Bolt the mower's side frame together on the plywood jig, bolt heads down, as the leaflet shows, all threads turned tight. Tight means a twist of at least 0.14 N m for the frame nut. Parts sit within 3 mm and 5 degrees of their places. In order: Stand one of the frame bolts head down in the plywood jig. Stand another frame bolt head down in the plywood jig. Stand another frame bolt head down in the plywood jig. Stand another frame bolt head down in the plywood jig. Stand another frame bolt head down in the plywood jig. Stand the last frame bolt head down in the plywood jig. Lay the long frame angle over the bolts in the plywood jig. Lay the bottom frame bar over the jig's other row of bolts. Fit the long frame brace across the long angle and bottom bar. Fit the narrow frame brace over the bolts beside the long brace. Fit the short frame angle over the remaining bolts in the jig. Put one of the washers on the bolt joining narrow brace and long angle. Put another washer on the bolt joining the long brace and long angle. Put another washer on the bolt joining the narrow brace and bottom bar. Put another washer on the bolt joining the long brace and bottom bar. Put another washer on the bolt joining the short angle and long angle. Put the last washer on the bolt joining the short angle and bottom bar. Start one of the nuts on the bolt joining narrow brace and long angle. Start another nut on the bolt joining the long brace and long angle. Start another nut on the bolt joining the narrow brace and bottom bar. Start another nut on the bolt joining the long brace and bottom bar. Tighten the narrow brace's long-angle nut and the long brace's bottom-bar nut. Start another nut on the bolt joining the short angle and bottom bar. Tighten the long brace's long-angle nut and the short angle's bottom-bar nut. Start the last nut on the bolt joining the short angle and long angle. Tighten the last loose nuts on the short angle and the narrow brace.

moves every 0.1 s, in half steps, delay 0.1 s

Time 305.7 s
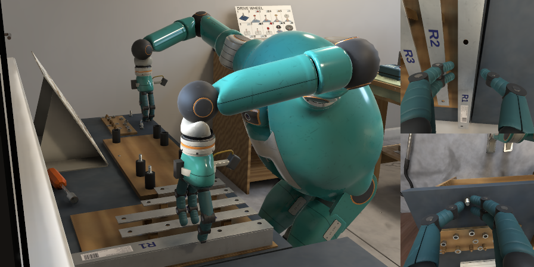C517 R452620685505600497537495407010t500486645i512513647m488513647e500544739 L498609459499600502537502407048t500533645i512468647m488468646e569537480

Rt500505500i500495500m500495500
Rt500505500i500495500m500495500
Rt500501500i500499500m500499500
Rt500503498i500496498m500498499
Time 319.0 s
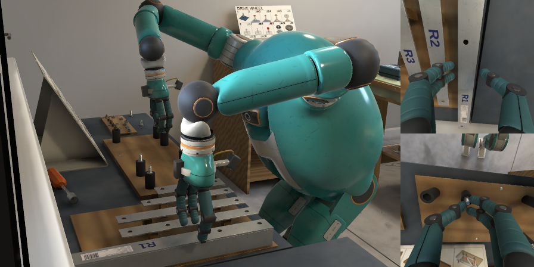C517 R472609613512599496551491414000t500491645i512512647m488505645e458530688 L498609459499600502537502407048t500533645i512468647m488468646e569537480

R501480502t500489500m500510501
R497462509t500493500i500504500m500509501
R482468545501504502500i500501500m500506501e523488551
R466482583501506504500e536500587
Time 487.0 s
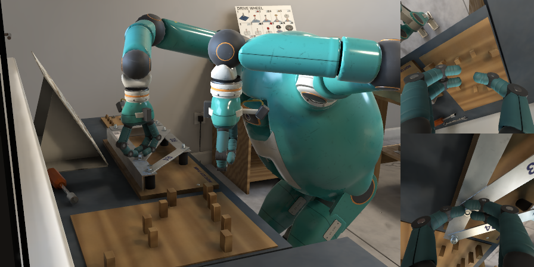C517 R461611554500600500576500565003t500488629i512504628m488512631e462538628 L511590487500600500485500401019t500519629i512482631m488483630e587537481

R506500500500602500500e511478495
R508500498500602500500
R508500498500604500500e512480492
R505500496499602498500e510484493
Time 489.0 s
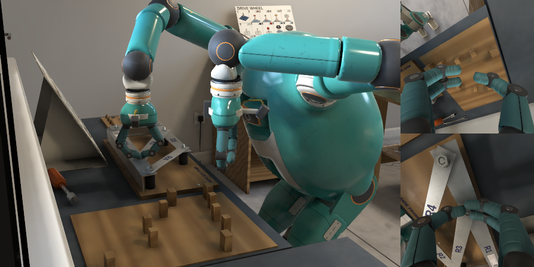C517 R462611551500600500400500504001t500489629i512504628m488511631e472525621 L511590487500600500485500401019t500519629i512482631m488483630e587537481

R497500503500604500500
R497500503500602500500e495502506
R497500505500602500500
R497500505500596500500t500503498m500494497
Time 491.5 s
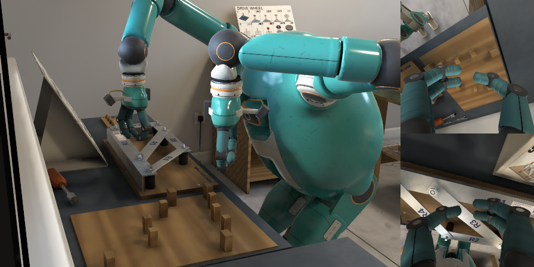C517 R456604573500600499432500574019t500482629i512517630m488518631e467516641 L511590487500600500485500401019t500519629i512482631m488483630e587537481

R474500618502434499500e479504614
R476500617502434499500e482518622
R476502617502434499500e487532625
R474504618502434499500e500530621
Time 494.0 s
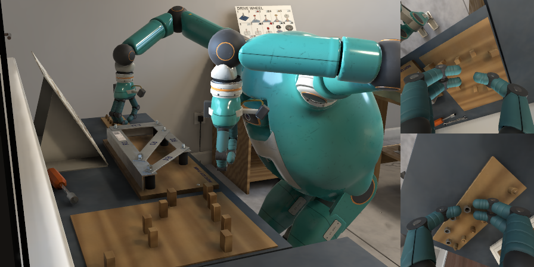C517 R437622667500600500450500413019t500482629i512517630m488518631e479538724 L511590487500600500485500401019t500519629i512482631m488483630e587537481

R500510500m500495500
R500504500500502500500t500505500i500496500m500495500
Rt500503500i500496500m500495500
R500500500500498500500t500503500i500496500m500495500
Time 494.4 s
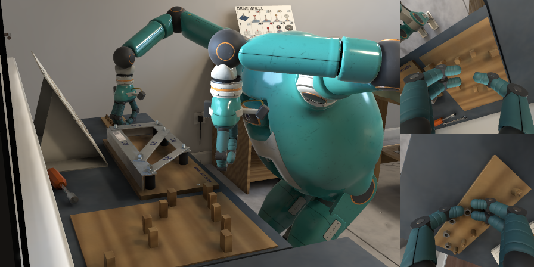C517 R437624667500600500450500414010t500486629i512513630m488513630e478539724 L511590487500600500485500401019t500519629i512482631m488483630e587537481

Rt500498500i500496500m500500501
R500502500500500500500i500496500m500501500
R500502500i500496501
Ri500496500
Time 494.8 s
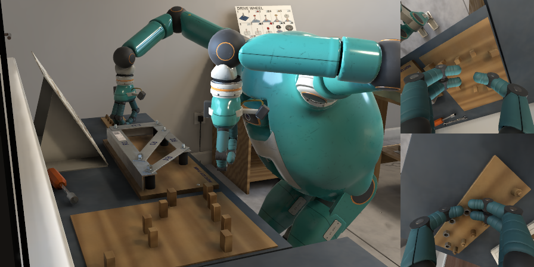C517 R437624667500600500450500413008t500485629i512509630m488512631e478539724 L511590487500600500485500401019t500519629i512482631m488483630e587537481

Rt500501500i500501500m500499500
Rt500503499i500500499m500498499
Rt500504499i500499499m500497499
hold
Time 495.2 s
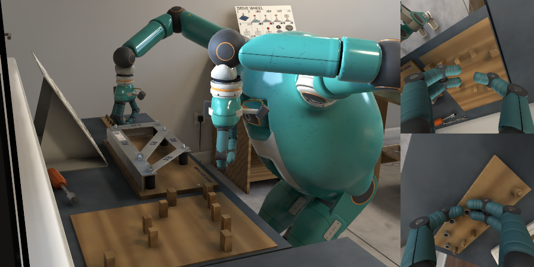C517 R437624667500600500450500413006t500486629i512508630m488512630e478539724 L511590487500600500485500401019t500519629i512482631m488483630e587537481

R500498500m500497499
R500492500t500503499
R501484498500498500500i500499500m500496499
R504474493500488500500
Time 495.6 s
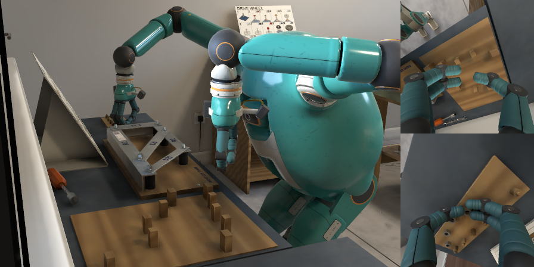C517 R437623667500600500450500413005t500487629i512506629m488512631e478539724 L511590487500600500485500401019t500519629i512482631m488483630e587537481

R509468483500474500500
R519462465500452500500i500499500m500495498e495484489
R529460450500430500500e488480481
R534456440500416500500e485478477
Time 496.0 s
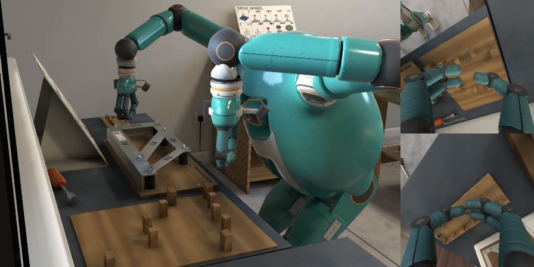C517 R439617663500600500469500405004t500487629i512505629m488512631e478537724 L511590487500600500485500401019t500519629i512482631m488483630e587537481

R536456439502410499500e481478472
R537458435500406500500e480474466
R539464434499408498500
R540472430500408500500
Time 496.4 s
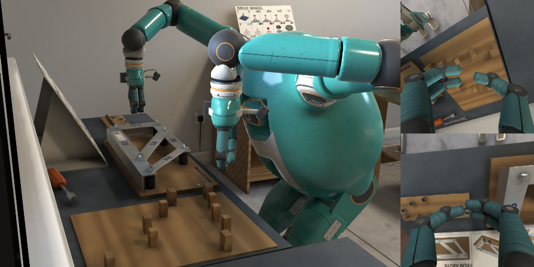C517 R448606648500600500543500410004t500487629i512505629m488512631e475532717 L511590487500600500485500401019t500519629i512482631m488483630e587537481

R543480427500406500500
R544490424500408500500
R544496422500408500500e468478432
R544500422499408498500e470478426
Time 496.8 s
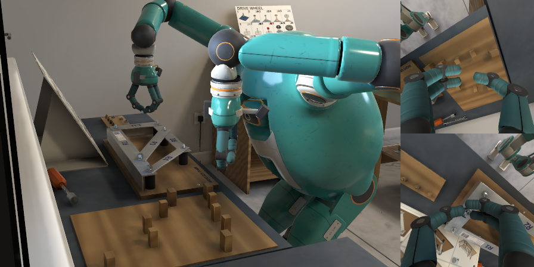C517 R458603632500600500591501459004t500487629i512505629m488512631e468527706 L511590487500600500485500401019t500519629i512482631m488483630e587537481

R544500424500408500500e472484425
R543500425500408500500e473492422
R543500425500408500500e476494419
R544502422500408500500e480496416
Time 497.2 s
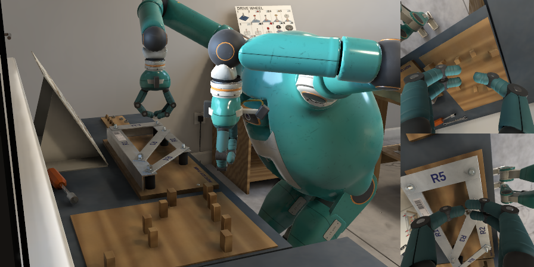C517 R468603615500600501596500529004t500487629i512505629m488512631e462524689 L511590487500600500485500401019t500519629i512482631m488483630e587537481

R546502422499408498500e483500415
R546504422499408498500e487506414
R544504422500408500500e491510413
R543506425500408500500e495514414
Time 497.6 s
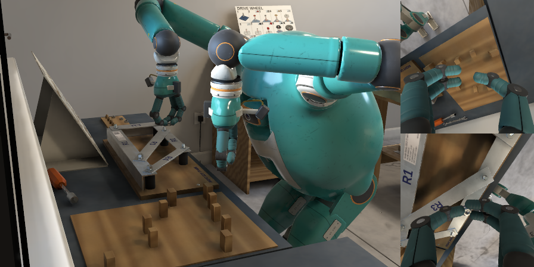C517 R478603598500600500555500584004t500487629i512505629m488512631e458524669 L511591487500600500485500401019t500519629i512482631m488483630e587537481

R543508427500408500500e499516417
R538508432498416501500e503518424
R534508440498426499500e506518434
R525506457500446500500
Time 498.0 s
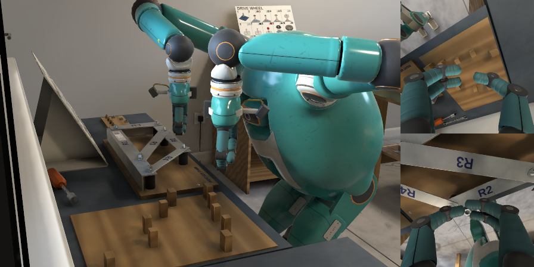C517 R486605584500600500499500600004t500487629i512505629m488512631e458527651 L511590487500600500485500401019t500519629i512482631m488483630e587537481

R515502475500468500500
R507502488498484501500
hold
hold
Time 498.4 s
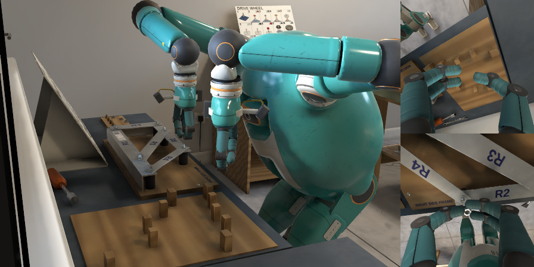C517 R490606577500600500470500595004t500487629i512505629m488512631e459529643 L511590487500600500485500401019t500519629i512482631m488483630e587537481

hold
hold
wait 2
R493506490
R486514481
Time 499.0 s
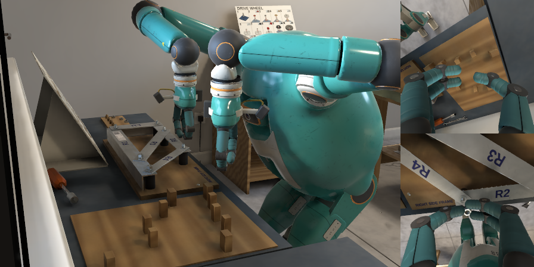C517 R490606577500600499470500595004t500487629i512505629m488512631e459529643 L511590487500600500485500401019t500519629i512482631m488483630e587537481

R487516485
R494514493
R498514499
R500514500
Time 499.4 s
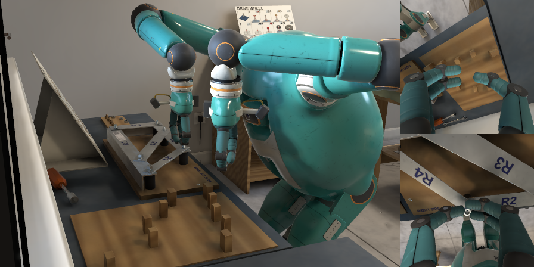C517 R488609574500600500470500595004t500487629i512505629m488512631e458532641 L511590487500600500485500401019t500519629i512482631m488483630e587537481

hold
hold
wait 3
R501502502500544500500t500505498i500498499m500494497e504492499
R501502504500586500500t500506497m500493496e508480500
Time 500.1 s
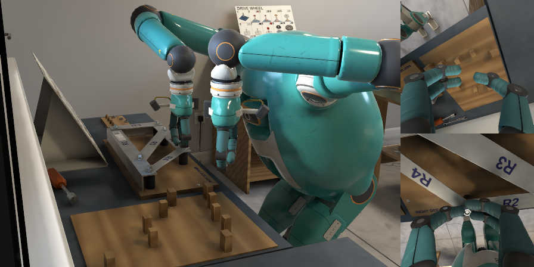C517 R488610574500600500470500595004t500487629i512505629m488512631e458533641 L511590487500600500485500401019t500519629i512482631m488483630e587537481

R502500506499602498500i500498499
R504500505499602498500m500493496e509478502
R504500505500602500500
R505500503500602500500e513476494
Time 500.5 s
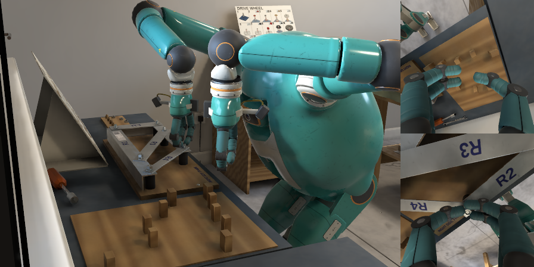C517 R488610575500600500540500592002t500488629i512503629m488511631e460529641 L511590487500600500485500401019t500519629i512482631m488483630e587537481

R507500502500604500500
R507500502500602500500e517472493
R508500500499602498500
R508500500499604498500e518474491
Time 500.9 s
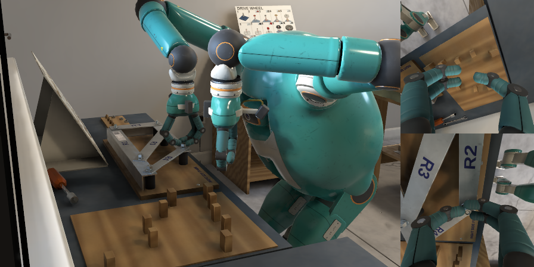C517 R489610576500600500593500538002t500488629i512503628m488511631e463523640 L511590487500600500485500401019t500519629i512482631m488483630e587537481

R508500498500604500500e520472490
R507500496500604500500e523472487
R507500494498602501500e523474487
R507500494498602501500e523474487
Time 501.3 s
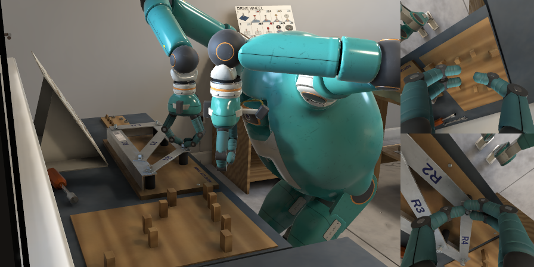C517 R490610576500600500592500461002t500488629i512503628m488511631e467517638 L511591487500600500485500401019t500519629i512482631m488483630e586537481

R506500492498604499500e512490490
R504500493499602498500e505498494
R502500491499602498500e501502496
R500500492498604501500e499504496
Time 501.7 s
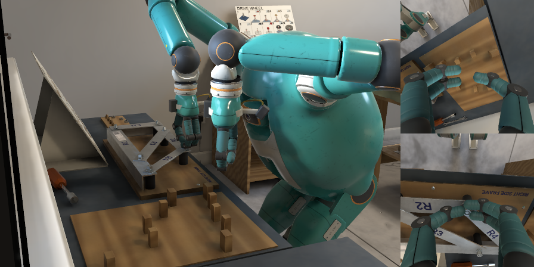C517 R490611575500600500539500408001t500488629i512503628m488511630e470514636 L511590487500600500485500401019t500519629i512482631m488483630e587537481

R500500492498604501500e501500496
R498500494500604500500e501500496
R498500494500602500500
R496500495500602500500e503500497
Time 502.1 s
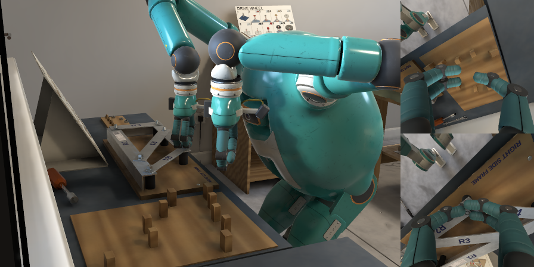C517 R490611574500600500472500404001t500488629i512503628m488511631e470514636 L511590487500600500485500401019t500519629i512482631m488483630e587537481

R495498497498604501500e500502500
R495498497498604501500e497502503
R496500499500604500500
R496500499500602500500e500500500
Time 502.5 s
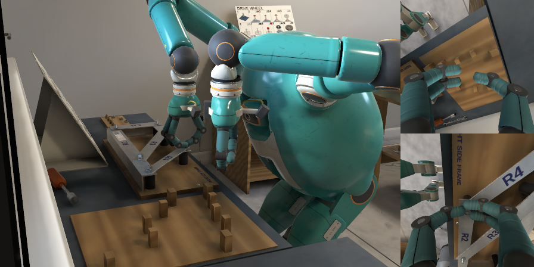C517 R490611573500600500412500452001t500488629i512503628m488511630e471514635 L511590487500600500485500401019t500519629i512482631m488483630e587537481

R496500501500604500500
R496500501499604498500e499498504
R497500503500604500500
R497500503500596500500t500503499m500494498
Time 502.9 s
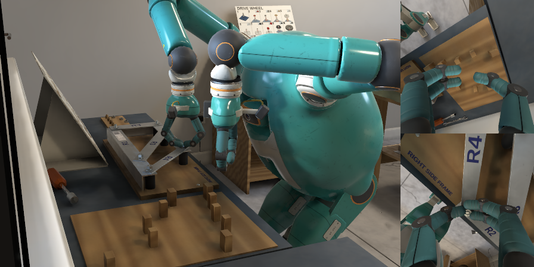C517 R488611573500600500407500536001t500489629i512503628m488511630e471513635 L511590487500600500485500401019t500519629i512482631m488483630e587537481

R499500502500560500500t500501499m500498499
R500500500500522500500t500499500i500501500m500501500
Rt500498500i500502500m500502500
Rt500497500i500504500m500503500
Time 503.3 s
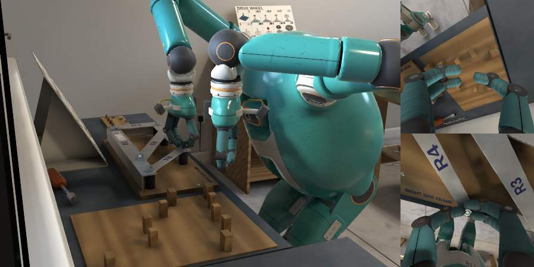C517 R488611574500600500433500575002t500488629i512503628m488512631e473511635 L511590487500600500485500401019t500519629i512482631m488483630e587537481

Rt500495500i500505500m500504500
Rt500495500i500511501m500506500
Rt500497500i500510502m500503500
Rm500500499
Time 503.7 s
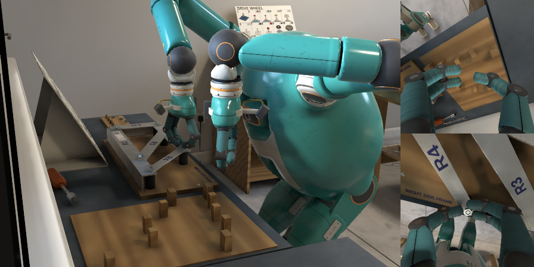C517 R488611574500600500433500575011t500484629i512508629m488516631e473511635 L511590487500600500485500401019t500519629i512482631m488483630e587537481

Rm500499500
hold
Rt500499500i500502500m500501500
hold
R501496502
R499478502500498500500
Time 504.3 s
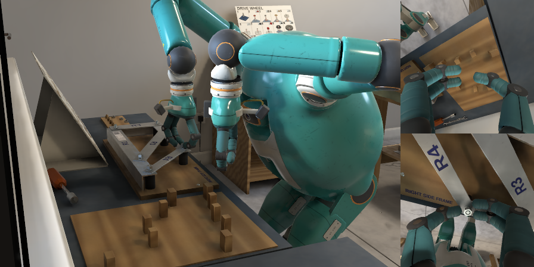C517 R488611574500600500433500574018t500482629i512516630m488517631e473511635 L511590487500600500485500401019t500519629i512482631m488483630e587537481

R495462510500490500500
R477468542500474500500
R461484578500458500500
R448496601500450500500e452524614
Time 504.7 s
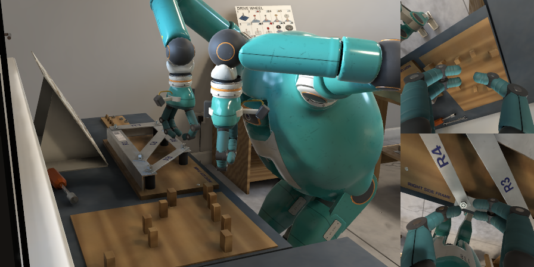C517 R486605577500600500426500568019t500482629i512517630m488518630e472509642 L511590487500600500485500401019t500519629i512482631m488483630e587537481

R444500608500448500500
R442500613501446502500
R443500613502446501500
R443500611502446499500e501530625
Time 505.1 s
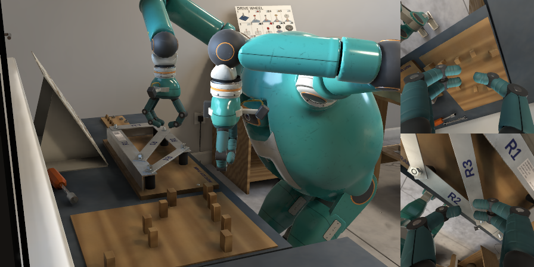C517 R474604601500600499406500534019t500482629i512517630m488518630e463514669 L511590487500600500485500401019t500519629i512482631m488483630e587538481

R443500611502446499500e515530623
R443502611502448501500e524534618
R443504611502446501500e531540612
R445510610502446499500e538542601
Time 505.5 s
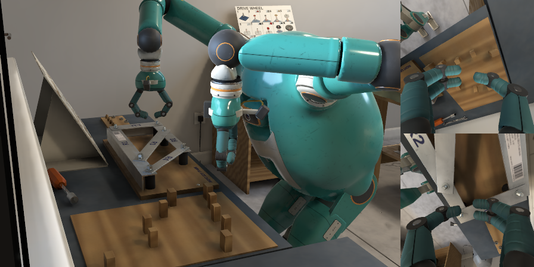C517 R461604625500600499400500495019t500482629i512517630m488518630e466522697 L511591487500600500485500401019t500519629i512482631m488483630e587538481

R445518610502446499500e542546592
R444524608502444499500e543546581
R444530606501444502500e545538568
R446536606501446502500
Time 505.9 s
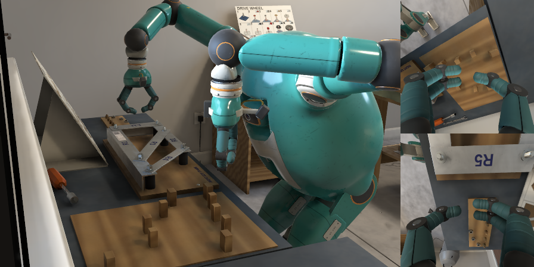C517 R449608649501600500411500455019t500482629i512517630m488518630e475532718 L511590487500600500485500401019t500519629i512482631m488483630e587537481

R446534606502446501500
R447534603502448499500
R452532593500452500500
R465526571501462502500
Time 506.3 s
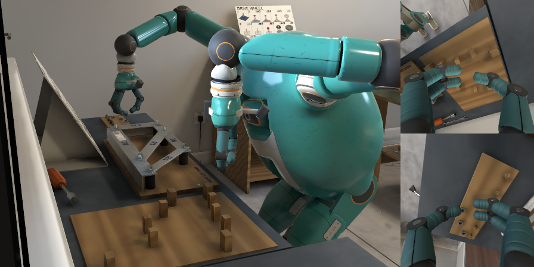C517 R437615672501600500435500424019t500482629i512517630m488518630e483539728 L511590487500600500485500401019t500519629i512482631m488483630e587537481

R476516547502474501500
R488506522
R497502505500496500500
hold
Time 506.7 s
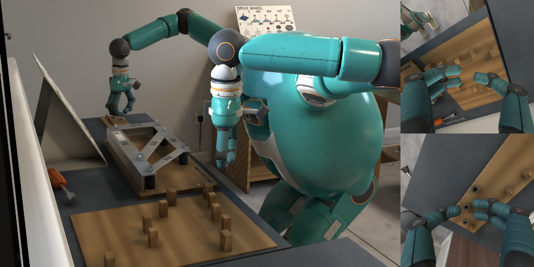C517 R431619684500600500452500412019t500482629i512517630m488518630e486541731 L511590487500600500485500401019t500519629i512482631m488483630e587537481

hold
hold
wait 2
R500510500
R500518500
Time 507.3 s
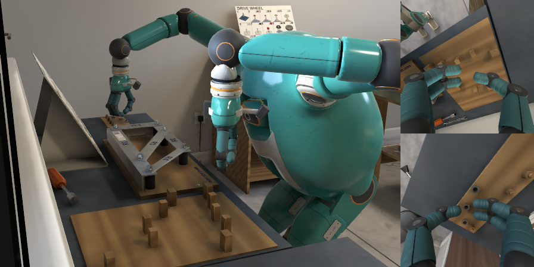C517 R431619684500600500452500412019t500482629i512517630m488518630e486541731 L511590487500600500485500401019t500519629i512482631m488483630e587537481

R501520502500502500500
R500518500t500505500i500496500m500496500
R500510500m500495500
Rt500505500i500496500
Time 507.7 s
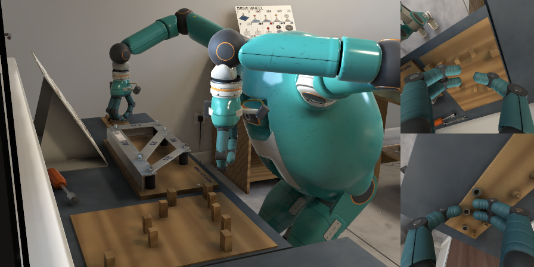C517 R431624684500600500451500413015t500483629i512516630m488516631e485541730 L511590487500600500485500401019t500519629i512482631m488483630e587537481

Rt500504500i500495500m500495500
Rm500495500
Rt500503500i500496500m500495500
Rt500498500i500495500m500501500
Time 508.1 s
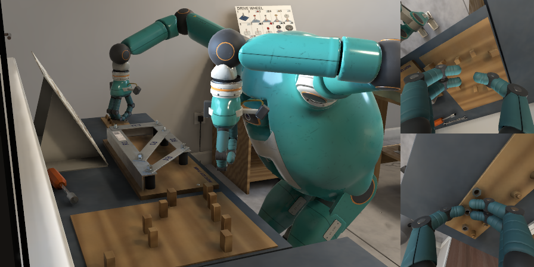C517 R431624684500600500452500413007t500487630i512511630m488512631e485541730 L511590487500600500485500401019t500519629i512482631m488483630e587537481

Rm500501499
R500502500i500495500
Rt500502499i500501500m500498499
Rt500505498i500500499m500496499
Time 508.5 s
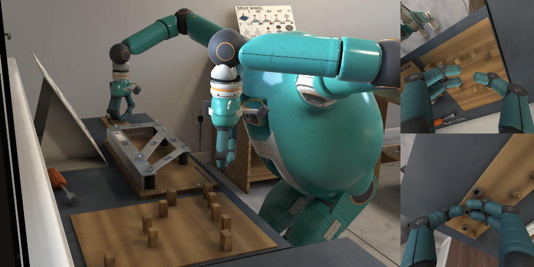C517 R431624684500600500452500413006t500486630i512506630m488512630e485541730 L511590487500600500485500401019t500519629i512482631m488483630e587537481

Rt500504500i500498500m500497500
Rt500501500i500499500m500499500
R500498500t500502499i500498500m500498499 L497500503
R500492500t500502498i500499499m500497498 L481500520500492500500
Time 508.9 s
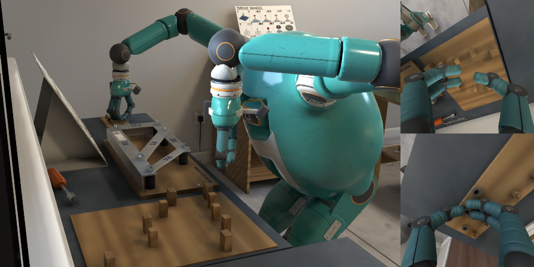C517 R431623684500600500452500413004t500488630i512505630m488512631e485541730 L511590487500600500485500401019t500519629i512482631m488483630e587537481

R500484500500498500500t500503498i500498499m500496498 L461500543500482500500
R503476495500490500500 L438500566500472500500
R507472488500478500500 L422500583500466500500
R514468477500456500500 L418508591500464500500e397464518
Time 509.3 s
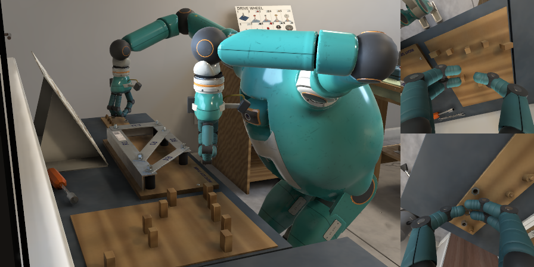C517 R432619683500600500456500410003t500488629i512504629m488512631e486541731 L501590498500600500501500400019t500519629i512482631m488483630e577534481

R521462467500434500500 L416518591502464499500e395468525
R527458459500420500500 L419534586502460499500e394478531
R529458456502414499500 L422548583500458500500
R529460456500414500500 L426554580500460500500
